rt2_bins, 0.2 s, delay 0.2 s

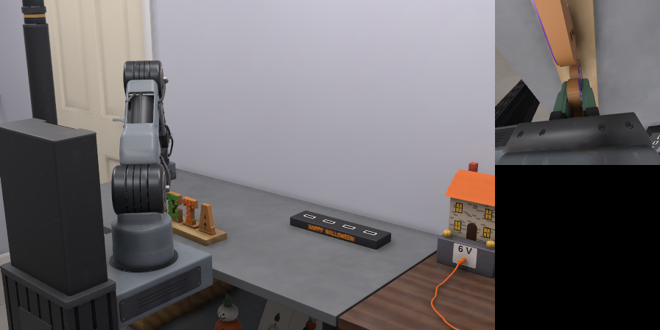R 409 357 82, 1 1 -100, 100 -6 1, 16. Base. Camera -773 -1086 679, 71 65 -26, 67 -74 -2

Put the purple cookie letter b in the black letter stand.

0 129 128 141 128 128 127 255 128 128 128
